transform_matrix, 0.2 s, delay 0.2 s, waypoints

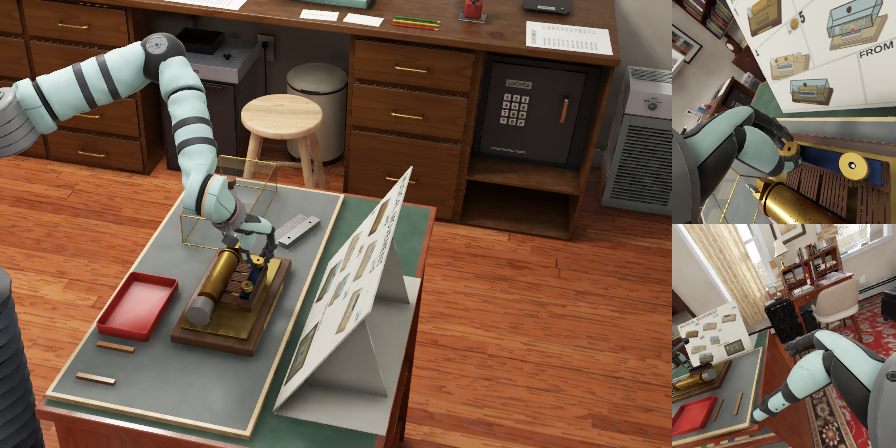R 411 -134 1014, -5 91 -41, 99 1 -11, 81, tips 13 -10 103, 18 89 104, 3 90 105. L 491 464 901, 0 0 -100, -27 -96 0, 19, tips 13 -22 104, 19 -55 106, 3 -54 105. Base. Camera 1328 -485 1894, -46 67 -58, 80 59 4
right matrix: 0.092 0.994 -0.054 0.411 0.415 0.011 0.910 -0.134 0.905 -0.106 -0.412 1.014; gripper: 0.081; thumb: 0.013 -0.010 0.103; index: 0.018 0.089 0.104; middle: 0.003 0.090 0.105
left matrix: 0.962 -0.275 -0.003 0.491 -0.275 -0.962 -0.003 0.464 -0.002 0.003 -1.000 0.901; gripper: 0.019; thumb: 0.013 -0.022 0.104; index: 0.019 -0.055 0.106; middle: 0.003 -0.054 0.105
base: 0.000 0.000 0.000

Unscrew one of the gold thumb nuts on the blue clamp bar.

right matrix: 0.093 0.994 -0.056 0.411 0.415 0.013 0.910 -0.135 0.905 -0.108 -0.411 1.013
left matrix: 0.361 -0.933 -0.001 0.489 -0.933 -0.361 -0.003 0.463 0.003 0.002 -1.000 0.903; gripper: 0.029; thumb: 0.013 -0.018 0.104; index: 0.018 -0.060 0.105; middle: 0.003 -0.059 0.105
base: 0.000 0.000 0.001
